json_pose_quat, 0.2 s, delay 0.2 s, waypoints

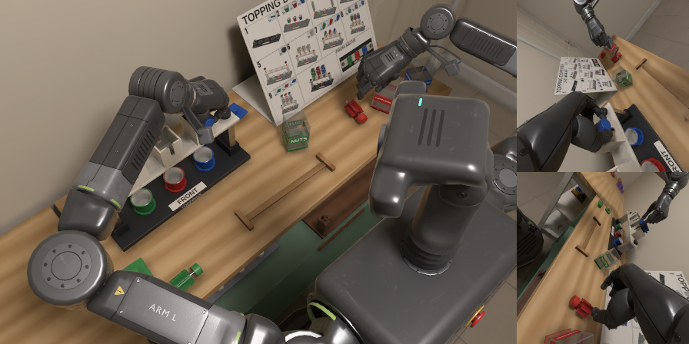R 403 -377 119, 25 -4 -97, 20 98 1, 24, tips 15 20 124, 15 74 125, 7 44 75, -10 40 66, -21 39 60. L 518 26 207, 26 0 -97, -4 100 0, 8, tips 16 -31 124, 16 -65 125, 7 -45 63, -10 -43 55, -22 -42 51. Base. Camera -15 331 905, 43 -36 -83, -65 -76 -1
{"right": {"position": [0.403, -0.377, 0.119], "rotation": [0.129, 0.101, 0.986, -0.009], "gripper": 0.024, "thumb": [0.015, 0.020, 0.124], "index": [0.015, 0.074, 0.125], "middle": [0.007, 0.044, 0.075], "ring": [-0.010, 0.040, 0.066], "little": [-0.021, 0.039, 0.060]}, "left": {"position": [0.518, 0.026, 0.207], "rotation": [0.129, -0.018, 0.991, 0.000], "gripper": 0.008, "thumb": [0.016, -0.031, 0.124], "index": [0.016, -0.065, 0.125], "middle": [0.007, -0.045, 0.063], "ring": [-0.010, -0.043, 0.055], "little": [-0.022, -0.042, 0.051]}, "base": [0.000, 0.000, 0.000]}

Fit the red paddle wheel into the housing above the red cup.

{"right": {"position": [0.401, -0.377, 0.091], "rotation": [0.130, 0.097, 0.987, -0.010], "gripper": 0.025, "index": [0.015, 0.075, 0.125], "middle": [0.007, 0.043, 0.075], "ring": [-0.010, 0.041, 0.065], "little": [-0.021, 0.038, 0.060]}, "left": {"gripper": 0.000, "thumb": [0.020, -0.063, 0.109], "index": [0.021, -0.033, 0.110], "middle": [0.006, -0.044, 0.063], "ring": [-0.010, -0.044, 0.055], "little": [-0.021, -0.042, 0.052]}}
